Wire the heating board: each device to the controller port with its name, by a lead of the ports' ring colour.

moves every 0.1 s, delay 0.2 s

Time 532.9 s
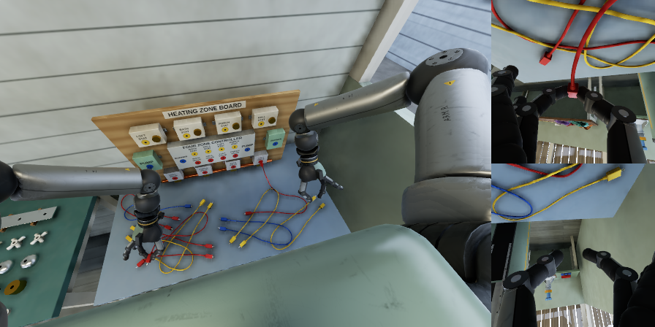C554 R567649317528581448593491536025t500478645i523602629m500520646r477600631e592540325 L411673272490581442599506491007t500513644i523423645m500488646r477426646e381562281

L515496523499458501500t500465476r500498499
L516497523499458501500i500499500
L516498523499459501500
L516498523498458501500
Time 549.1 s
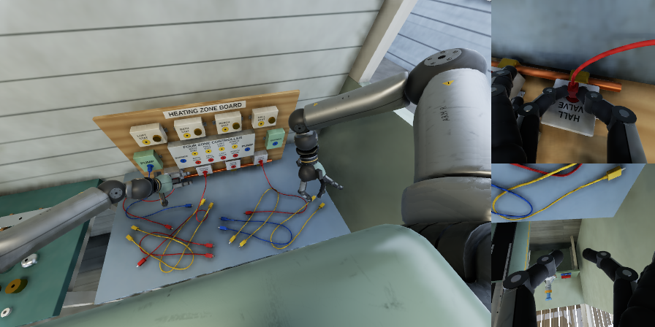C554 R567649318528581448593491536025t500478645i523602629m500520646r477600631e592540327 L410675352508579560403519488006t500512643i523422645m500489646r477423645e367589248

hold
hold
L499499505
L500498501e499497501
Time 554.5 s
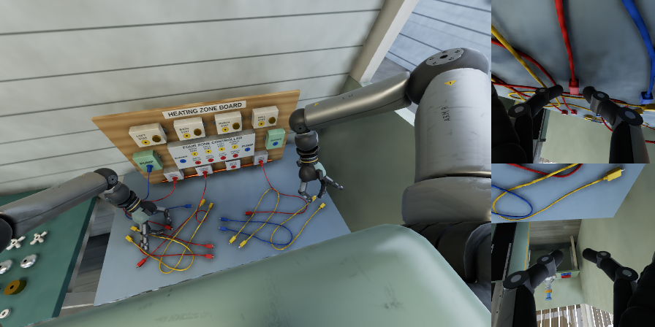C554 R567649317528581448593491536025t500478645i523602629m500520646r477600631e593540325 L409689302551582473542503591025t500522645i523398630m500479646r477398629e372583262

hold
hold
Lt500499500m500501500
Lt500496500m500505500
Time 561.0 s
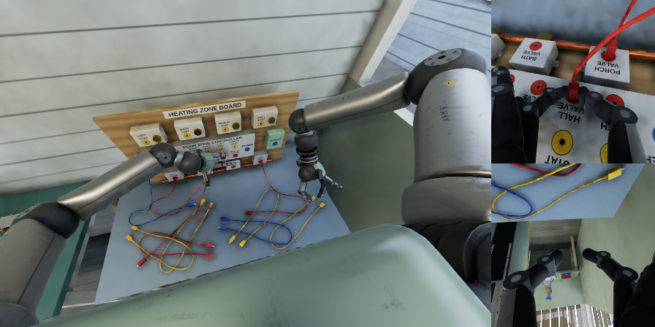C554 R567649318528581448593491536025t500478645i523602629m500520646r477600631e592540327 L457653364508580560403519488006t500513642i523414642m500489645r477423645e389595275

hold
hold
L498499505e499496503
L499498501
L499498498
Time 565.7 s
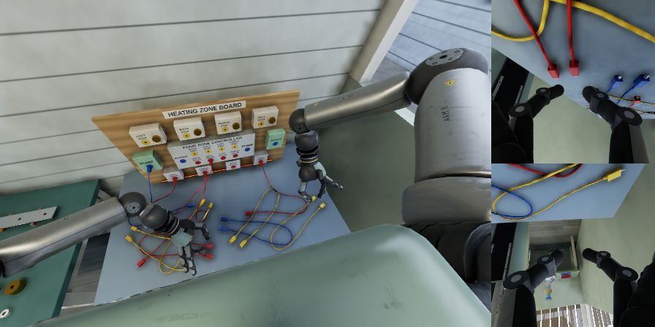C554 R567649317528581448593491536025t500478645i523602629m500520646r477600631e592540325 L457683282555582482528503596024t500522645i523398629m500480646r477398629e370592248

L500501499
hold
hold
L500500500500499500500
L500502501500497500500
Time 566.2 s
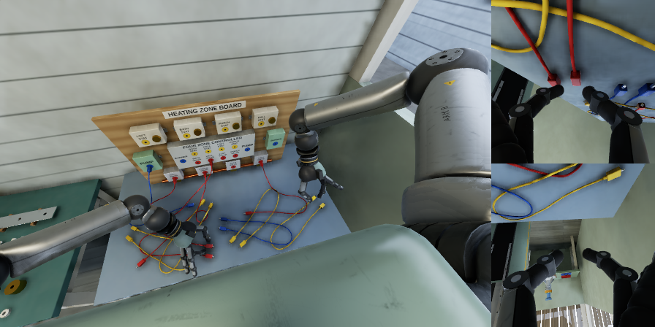C554 R567649317528581448593491536025t500478645i523602629m500520646r477600631e592540325 L457685282555582482528503596024t500522645i523398629m500480646r477398629e370593249

L501504501501496500500
L501505500501496500500
L501505500
L500505500500499500500
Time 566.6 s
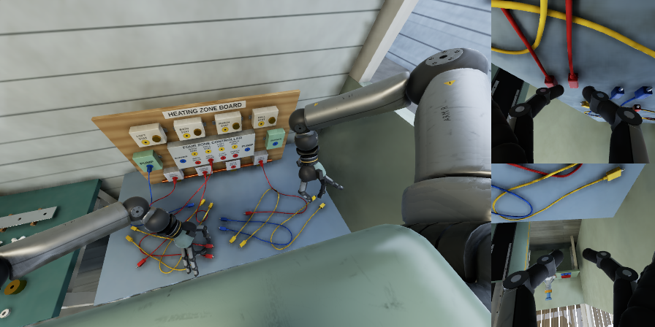C554 R567649317528581448593491536025t500478645i523602629m500520646r477600631e592540325 L457686283555582484524502597024t500522645i523398629m500480646r477398629e370594248

L500505499
L500505499
L500504499
L500504499
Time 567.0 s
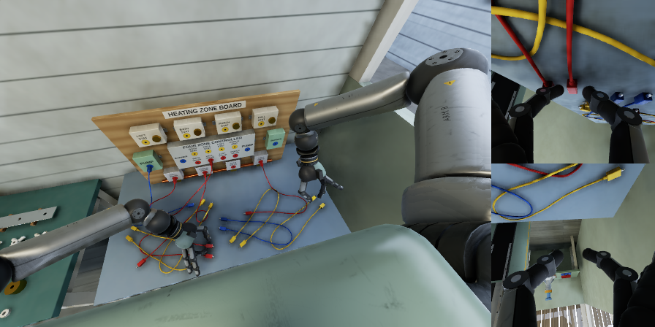C554 R567649317528581448593491536025t500478645i523602629m500520646r477600631e592540325 L457689283556582485522502597024t500522645i523398629m500480646r477398629e371595247

L500505499
L500499499t500501500
hold
hold
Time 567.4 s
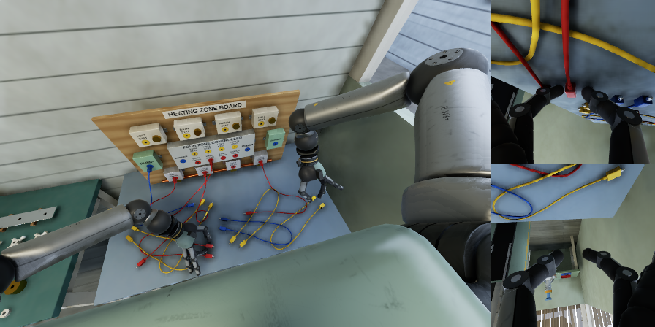C554 R567649317528581448593491536025t500478645i523602629m500520646r477600631e592540326 L457690283556582485522502597023t500521645i523398629m500480646r477398629e371595247

hold
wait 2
L501500498
Lt500498500m500501500
Lt500495500m500505500
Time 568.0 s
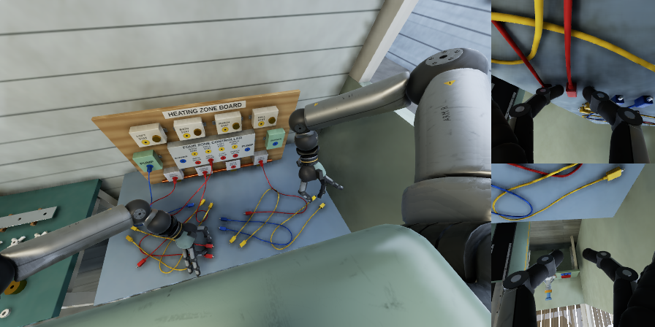C554 R567649317528581448593491536025t500478645i523602629m500520646r477600631e592540325 L457690283556582485522502597024t500522645i523398629m500480646r477398629e371595247

L500499498
Lt500495500m500505500
Lt500495500m500505500
Lt500495500m500505500
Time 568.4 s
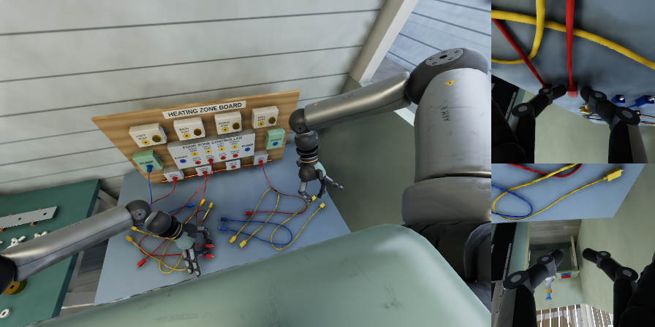C554 R567649317528581448593491536025t500478645i523602629m500520646r477600631e592540325 L457690283556582485522502597016t500518645i523398629m500484647r477398629e371595247

Lt500495500m500505500
Lt500493497i500501501m500512495r500501501
Lt500478488i500504503m500534479r500504504
Lt500466477i500506505m500548460r500506505
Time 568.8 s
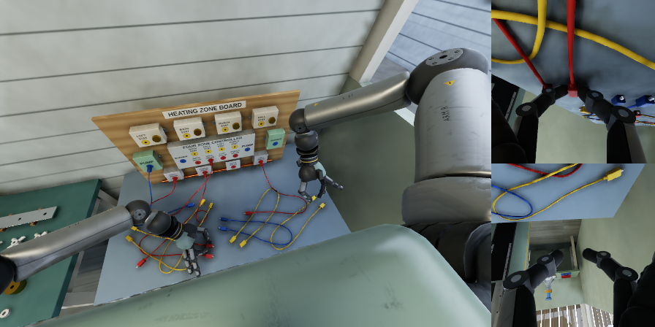C554 R567649317528581448593491536025t500478645i523602629m500520646r477600631e592540325 L457690283556582485522503597010t500515645i523398629m500487647r477398629e371595247

Lt500464474i500506505m500550455r500506505
Lt500464475i500506505m500551455r500506505
Lt500465476i500507505r500506505
Lt500466477i500507504r500507505
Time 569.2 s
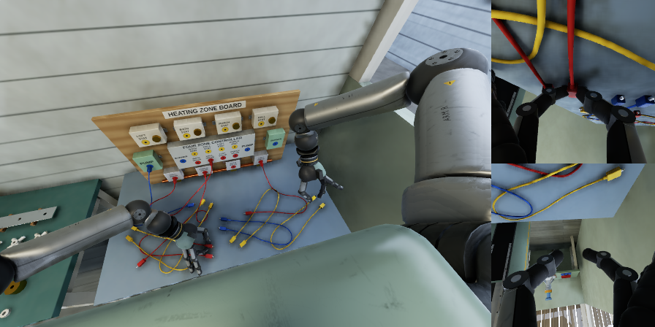C554 R567649317528581448593491536025t500478645i523602629m500520646r477600631e592540325 L457690283556582485522502597006t500512643i523403634m500488646r477404634e371595247

Li500507504
L500498499i500507504
L500492500i500506504r500503502
L501483502500498500500i500506503r500504502
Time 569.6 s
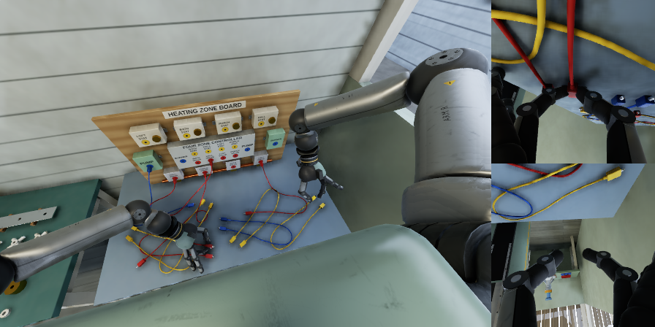C554 R567649317528581448593491536025t500478645i523602629m500520646r477600631e592540325 L457690283556582485522503597006t500512643i523411639m500488646r477411640e371595247

L506472508499490500500i500506503
L511464516497481500500i500506503
L515467524496472499500r500504502
L519476530495466498500
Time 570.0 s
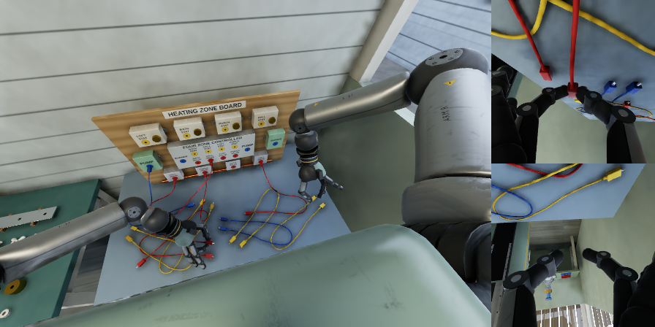C554 R567649317528581448593491536025t500478645i523602629m500520646r477600631e593540325 L460679287557582492507505600006t500512643i523420644m500488646r477415642e368592245

L521484534495463497500
L521490536496463497500r500503501
L521495537496463496500
L522497539497463496500r500503501
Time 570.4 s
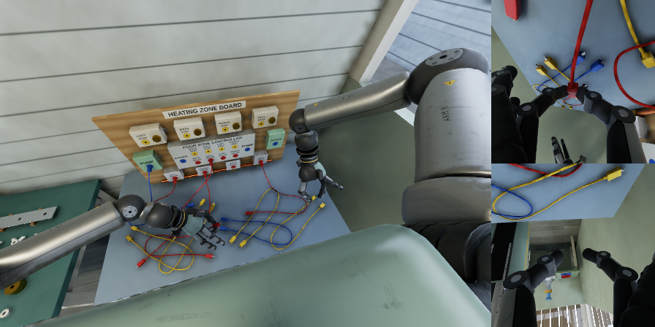C554 R567649317528581448593491536025t500478645i523602629m500520646r477600631e592540326 L468671302558580517457512589006t500512643i523422645m500488646r477419644e370596244

L521500540497463496500e522523512
L521503541498464495500e527525514
L520505542499465495500
L519507544500465495500
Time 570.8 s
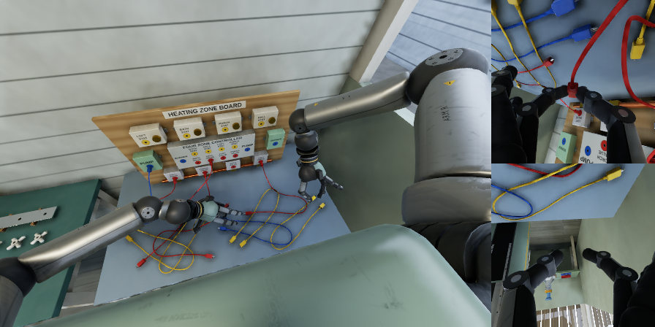C554 R567649317528581448593491536025t500478645i523602629m500520646r477600631e592540326 L477671320547578543418520553006t500512643i523422645m500488646r477421645e379606248

L518508547500465496500
L516509549500468496500
L512509550501474497500
L507508547501481498500
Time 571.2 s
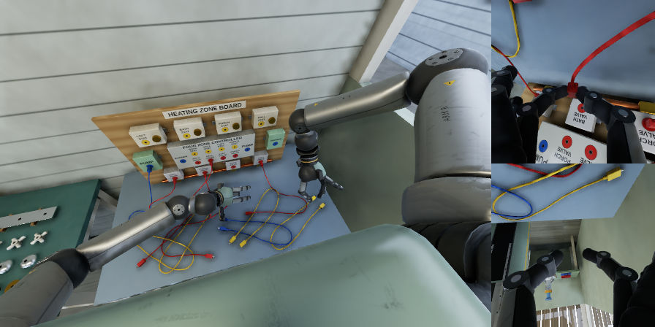C554 R567649317528581448593491536025t500478645i523602629m500520646r477600631e592540325 L484674339528576559404527511006t500512643i523422645m500488646r477422645e392615253

L502506536501490499500
L498503522
L497500511
hold
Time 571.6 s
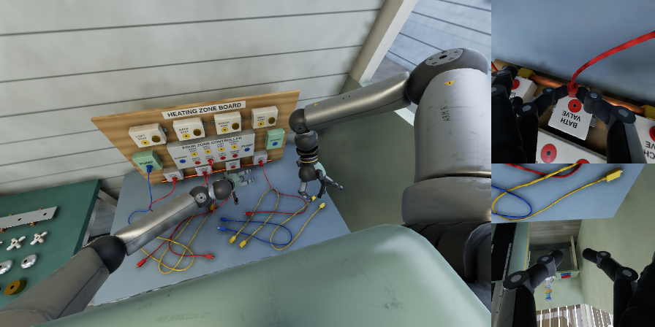C554 R567649317528581448593491536025t500478645i523602629m500520646r477600631e592540325 L485677357516575565405529489006t500512643i523422645m500488646r477422645e408620262

L500500499501500500500
hold
hold
hold
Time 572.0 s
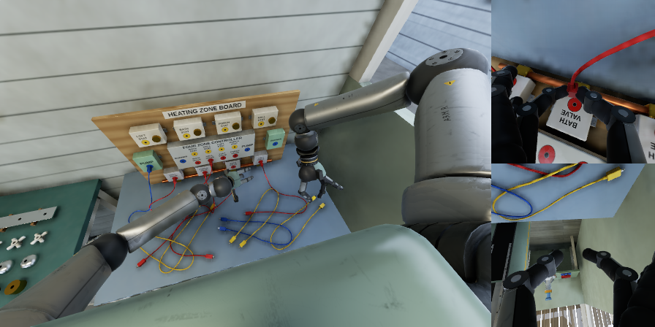C554 R567649317528581448593491536025t500478645i523602629m500520646r477600631e592540325 L485678359516574565405529489006t500512643i523422645m500488646r477422645e408620263

hold
L497497502499500500500
L496495506
L495494510499500500500
L495494511499500499500m500551454
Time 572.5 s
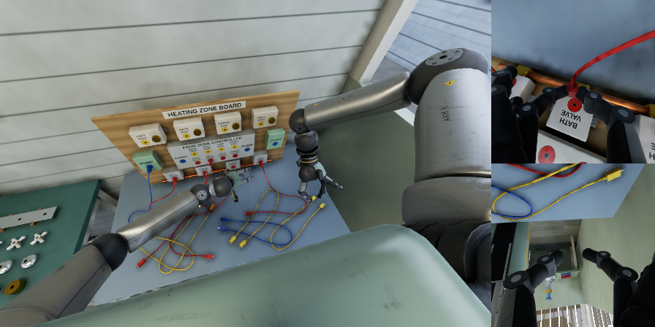C554 R567649317528581448593491536025t500478645i523602629m500520646r477600631e592540325 L485677360515575565405529489006t500512643i523422645m500488646r477422645e409620263

L496496509
L497497507499500500500
L498498505
L498499504
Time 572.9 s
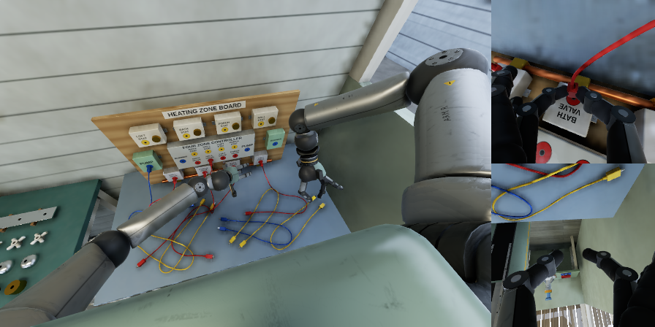C554 R567649317528581448593491536025t500478645i523602629m500520646r477600631e592540325 L483676364516575564405530489006t500512643i523422645m500488646r477422645e410619264

L498499504
L498499504
L498499505
L498499506
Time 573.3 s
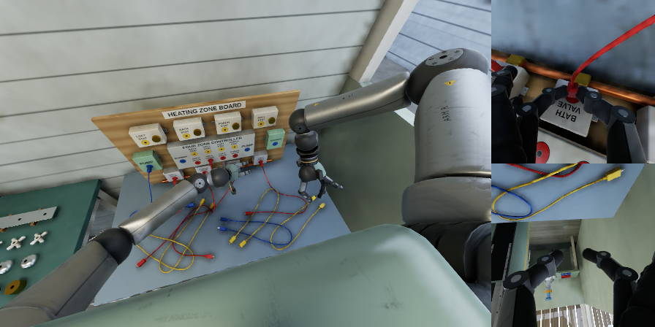C554 R567649317528581448593491536025t500478645i523602629m500520646r477600631e592540325 L483675366516576563405529489006t500512643i523422645m500488646r477422645e411619266

L497500507
L497500508501499500500
L497500509
L496500510
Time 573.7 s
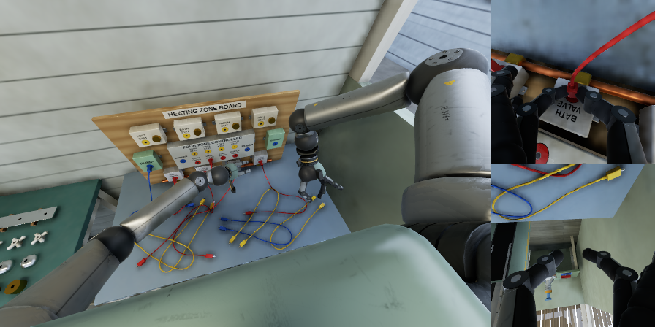C554 R567649317528581448593491536025t500478645i523602629m500520646r477600631e592540326 L482676368516576563405529489006t500512643i523422645m500488646r477422645e412618268

L497500508
Lt500466477m500551456
hold
hold
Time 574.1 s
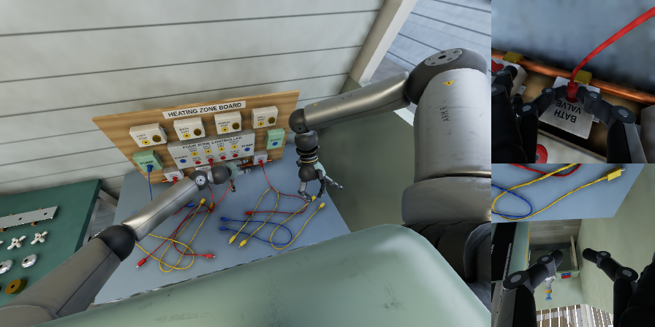C554 R567649317528581448593491536025t500478645i523602629m500520646r477600631e592540326 L482676370516576563405529489006t500512643i523422645m500488646r477422645e412618268

L498499503
L498498500
L499498498
L499498496
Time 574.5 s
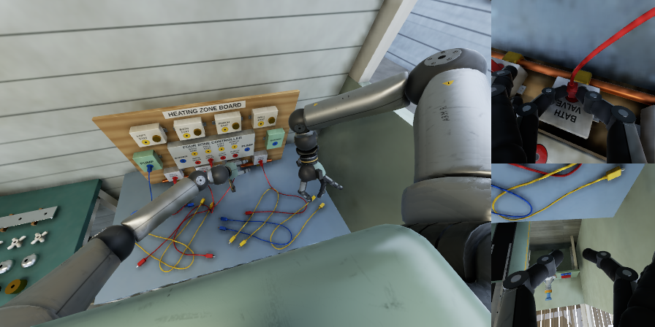C554 R567649317528581448593491536025t500478645i523602629m500520646r477600631e592540326 L482676369516576563405529488006t500512643i523422645m500488646r477422645e412618268

hold
hold
Lt500473484m500543470
L499498498t500490496m500517493
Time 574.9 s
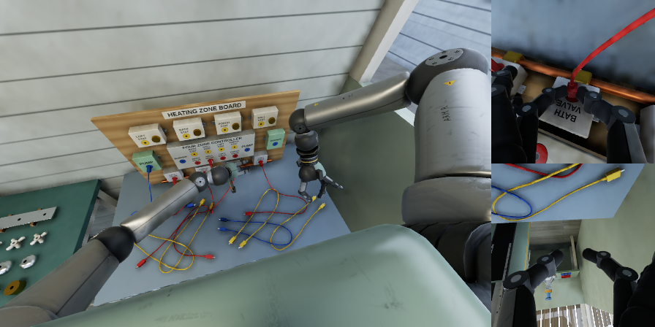C554 R567649317528581448593491536025t500478645i523602629m500520646r477600631e592540325 L482675368516576564405529488006t500512643i523422645m500488646r477422645e411618266

L499498499t500501500m500501500
Lm500500499
Lt500500499m500500499
Lt500500499m500500499
Lt500502499m500499499
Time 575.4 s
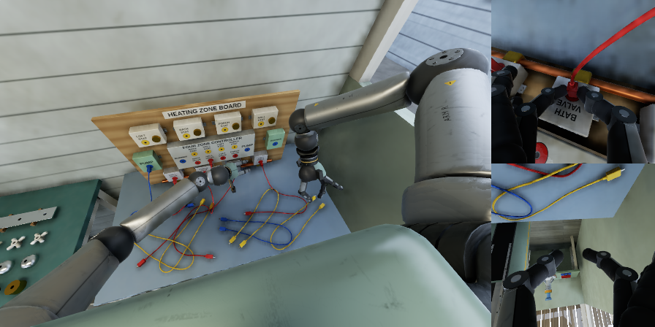C554 R567649317528581448593491536025t500478645i523602629m500520646r477600631e592540325 L482675368516576564405529488011t500514644i523422645m500485647r477422645e412618267

Lt500507500i500492496m500495499r500492496
Lt500509501i500484491m500494500r500486492
L499498497t500506502i500483490m500496501r500486492
L499495492i500485490r500487491e496499500
L499490484i500490492r500490492
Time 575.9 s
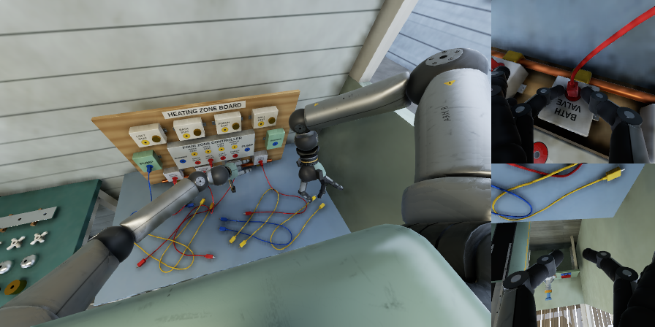C554 R567649317528581448593491536025t500478645i523602629m500520646r477600631e592540325 L482675368515576564405529488022t500520644i523412640m500480646r477412640e412618267

L493484469i500493495r500491493
L485480455r500495496
L474480448500501500500r500497498
L467483446500504500500i500499499
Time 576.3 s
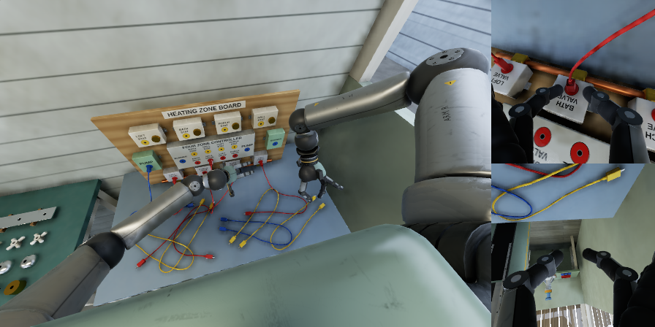C554 R567649317528581448593492536025t500478645i523602629m500520646r477600631e592540325 L479669356516576564405529488025t500522645i523398630m500479647r477399630e403619259

L465489452499515501500r500499499e454484464
L464493457499528502500
L465495462498535502500
L468496466498538502500
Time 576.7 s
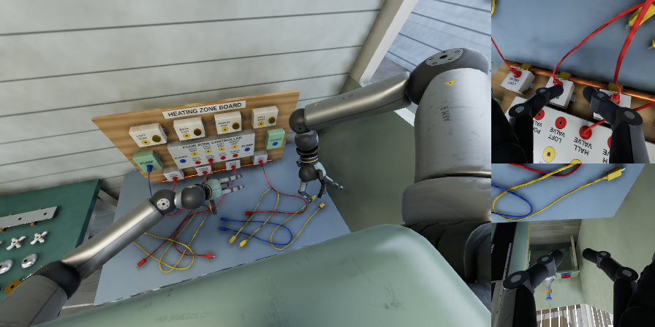C554 R567649317528581448593491536025t500478645i523602629m500520646r477600631e592540326 L465664335528576559404528509025t500522645i523398629m500479647r477398629e383613244

L468497469498540503500
L469498471499540503500
L471499472500540503500
L472499474500541503500
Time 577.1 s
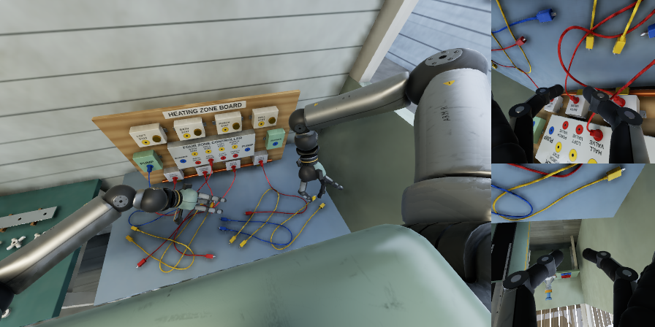C554 R567649317528581448593491536025t500478645i523602629m500520646r477600631e593540326 L454663323549579538419524554025t500522645i523397629m500479647r477398629e372601239

L473499476501540503500
L473500476501541502500
L475501477501541502500e501481531
L476501478502541502500e501472537
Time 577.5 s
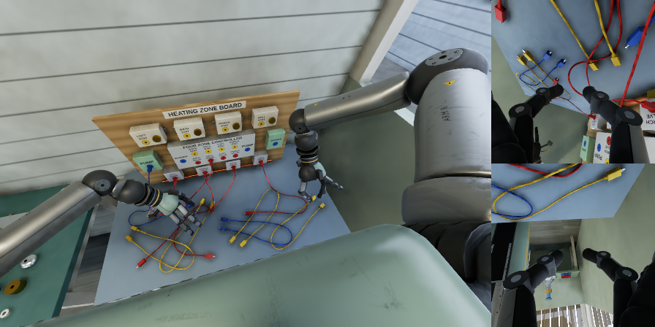C554 R567649317528581448593491536025t500478645i523602629m500520646r477600631e593540325 L442663311558581506463520591025t500522645i523397629m500479647r477398629e367592241

L476501478502541502500e503466538
L476501478503541502500e506465539
L477502478503541501500e509464538
L478503479503540501500e512465536
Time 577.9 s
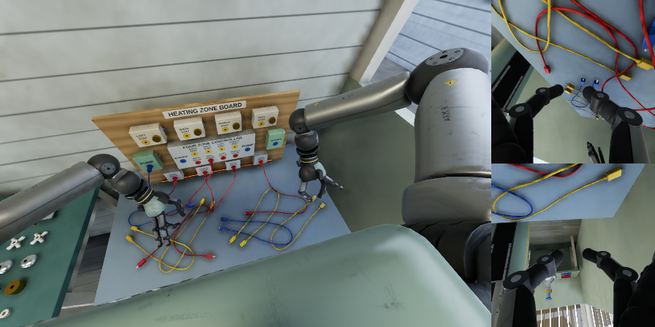C554 R567649317528581448593491536025t500478645i523602629m500520646r477600631e593540325 L430664299547583471530516594025t500522645i523397629m500479647r477398629e367576258

L478504479503541501500e516463535
L477505478503542500500e517469531
L477505478503541499500e515480524
L478506477503542499500
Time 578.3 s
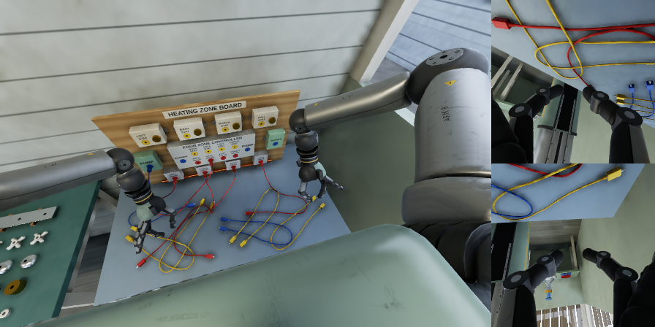C554 R567649317528581448593491536025t500478645i523602629m500520646r477600631e593540325 L420666290523586453578512561025t500522645i523397629m500479647r477398629e372562271

L479507478503542498500
L480508478502541498500
L481509479502540497500
L480511479502542497500
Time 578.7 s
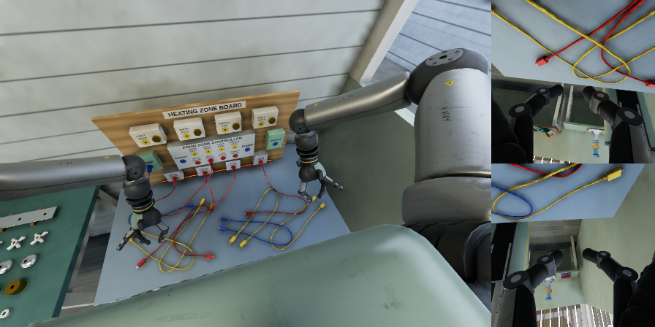C554 R567649317528581448593491536025t500478645i523602629m500520646r477600631e593540325 L411669282498587451599509511025t500522645i523397629m500479647r477398629e375558275

L481513480502541497500
L482515481501540497500
L483518482500536497500
L485521484500531497500
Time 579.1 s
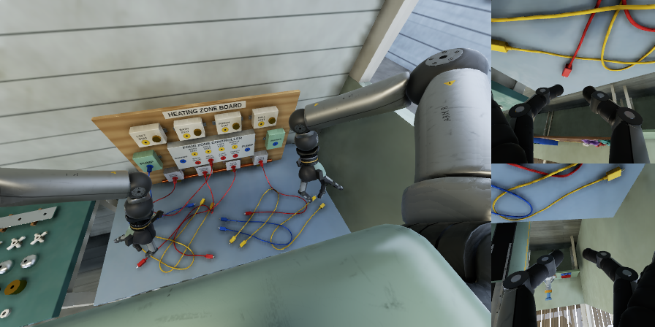C554 R567649317528581448593491536025t500478645i523602629m500520646r477600631e592540325 L402674274474589462587505452025t500522645i523397629m500479647r477398629e376558277

L489521488500518498500
L494518494
L498511497
L500502499500500500500
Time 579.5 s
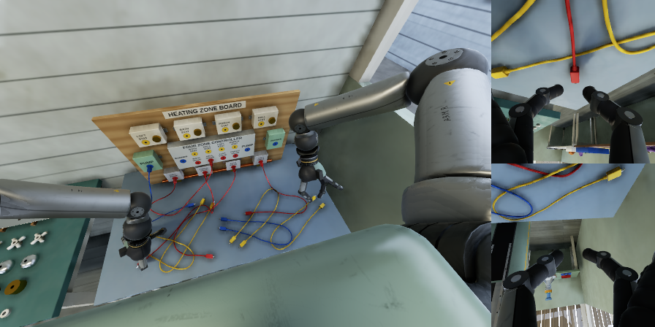C554 R567649317528581448593491536025t500478645i523602629m500520646r477600631e593540325 L396683269465590473564502423025t500522645i523397629m500479647r477398629e376562276

hold
hold
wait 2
L501503499
L501507499
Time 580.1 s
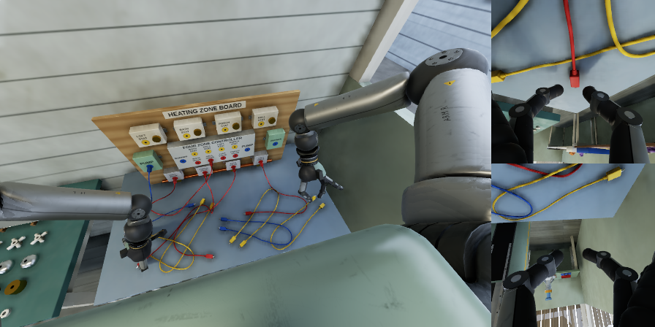C554 R567649317528581448593491536025t500478645i523602629m500520646r477600631e592540325 L395685268465590473564502423025t500522645i523397629m500479647r477398629e376564275

L501508499501501500500
L501508499
L501506499
L500504499
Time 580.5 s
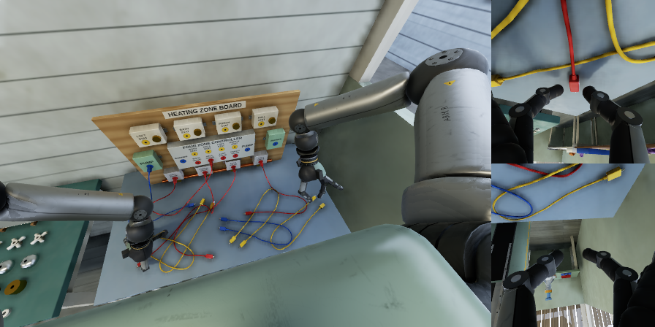C554 R567649317528581448593491536025t500478645i523602629m500520646r477600631e592540325 L396688268465590474564503423025t500522645i523397629m500479647r477398629e377567276

L500503500
L500502499
hold
L500501499t500498500m500502500
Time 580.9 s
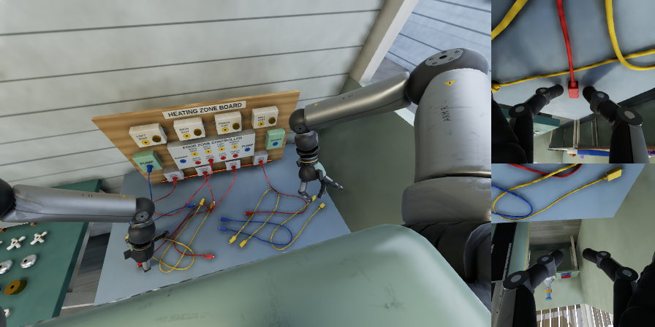C554 R567649317528581448593491536025t500478645i523602629m500520646r477600631e592540325 L396690268464590474564503423025t500522645i523397629m500479647r477398629e377568276

Lt500495500m500506500
hold
Lt500495500m500506500
Lt500495500m500506500
Lt500495500m500506500
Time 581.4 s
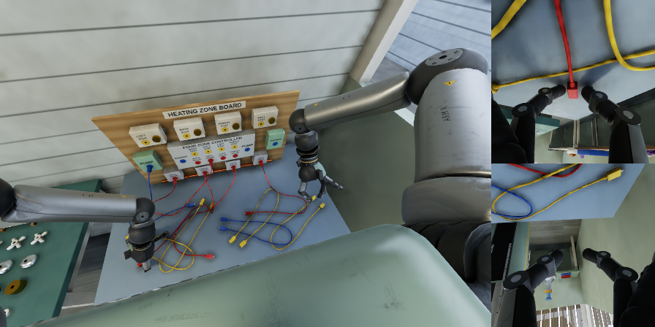C554 R567649317528581448593491536025t500478645i523602629m500520646r477600631e592540326 L396690268465590474564503423017t500519645i523397629m500484647r477398629e377568276

Lt500494500m500506500
Lt500493497i500501501m500511495r500501501
Lt500478489i500505504m500532480r500503503
Lt500465478i500506505m500547461r500506505
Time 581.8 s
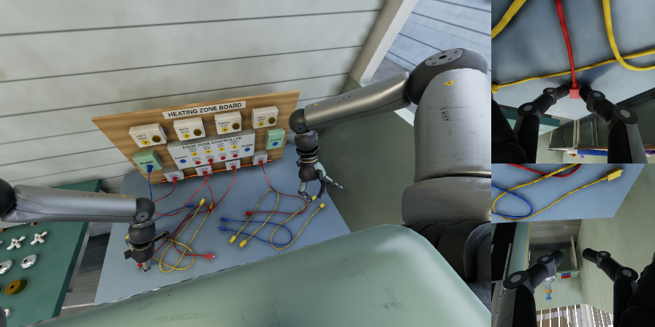C554 R567649317528581448593491536025t500478645i523602629m500520646r477600631e592540326 L396690268465590474564502423011t500517646i523397629m500488648r477398629e377568276

Lt500462474i500506505m500550454r500506505
Li500506505r500506505
Li500506505r500506505
Lt500468480i500507505m500546462r500507505
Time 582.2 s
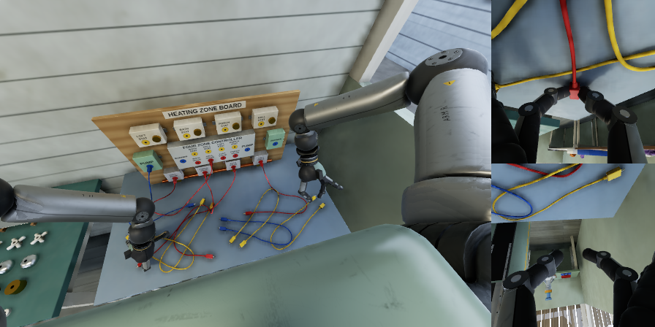C554 R567649317528581448593491536025t500478645i523602629m500520646r477600631e592540325 L396690268465590474564503423006t500514644i523403634m500490646r477403634e377568276

Lt500473485i500507504m500541470r500507504
Lt500478489i500507504m500535478r500507504
Lt500483493i500507504m500528484r500507504
L501495499i500507504r500507504
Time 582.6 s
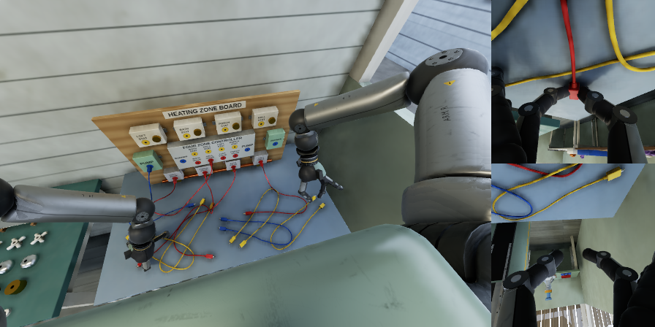C554 R567649317528581448593491536025t500478645i523602629m500520646r477600631e592540325 L396690268465590474564503423006t500514644i523411639m500490646r477410639e377568276

L502488500t500479490i500507504m500534479r500507504
L506479504500494501500r500506503
L513470509500484502500t500482492i500503501m500528484
L520468514501474502500
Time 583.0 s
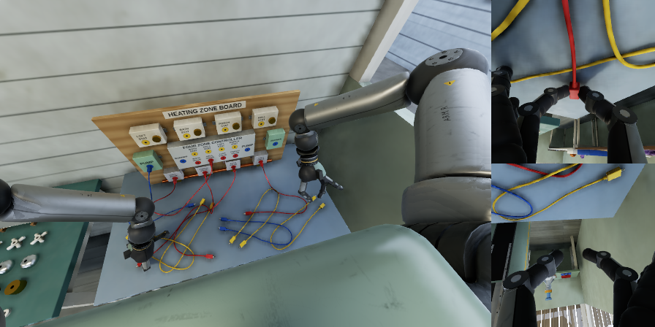C554 R567649317528581448593491536025t500478645i523602629m500520646r477600631e593540325 L396688268465590474563503423007t500515644i523418644m500490646r477418643e377567276

L524472518501466502500t500480491m500531482r500502500
L526477520500462503500t500476488i500501500m500536477r500501500
L527480521500460503500t500472485m500540471e506493508
L527483521500461503500t500469482m500544466e507489509
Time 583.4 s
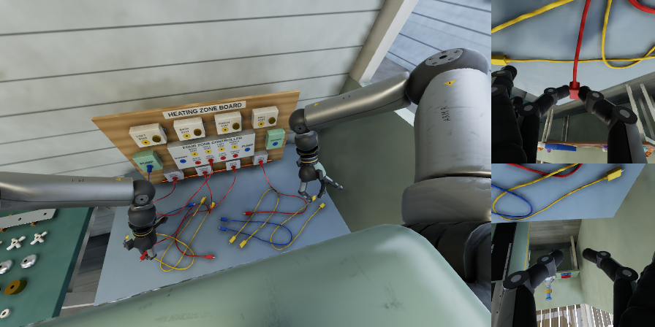C554 R567649317528581448593491536025t500478645i523602629m500520646r477600631e592540325 L406674275476590463590506457007t500515644i523422645m500490646r477423645e377560278

L529485522500461503500t500466479m500548460e505494506
L529487521500462503500t500464476m500551454e502500503
L530488522499460503500
L529489522499461502500
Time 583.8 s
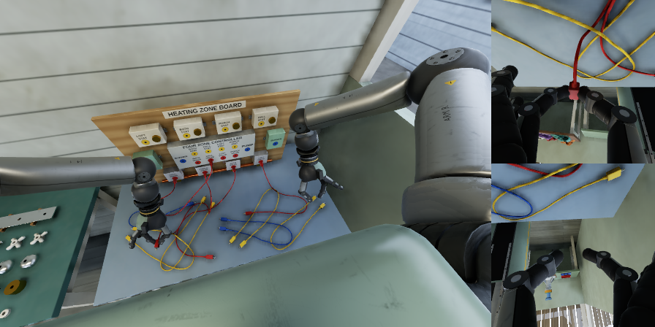C554 R567649317528581448593491536025t500478645i523602629m500520646r477600631e592540325 L419667285497589454598511514006t500514644i523423645m500490646r477423645e379557279

L529490522498461502500
L529491522498462502500
L530491523498461502500
L529492522498461501500
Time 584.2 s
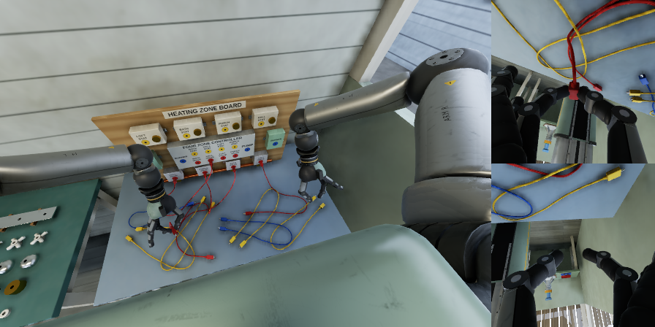C554 R567649317528581448593491536025t500478645i523602629m500520646r477600631e593540325 L430663294517588456579514560006t500514644i523423645m500490646r477423645e377559278

L530493523498461501500
L531493523497461501500
L530494523497461500500
L530494524498461499500
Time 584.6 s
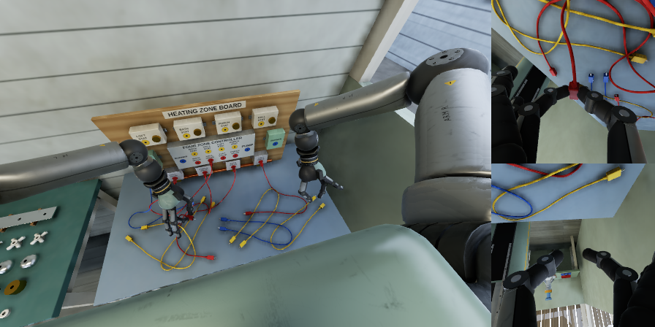C554 R567649317528581448593491536025t500478645i523602629m500520646r477600631e593540325 L446659306540587472525519595006t500514644i523423645m500490646r477423645e374566273

L531494524498461499500
L530495524498461499500
L530496525498462499500
L531496526498461498500
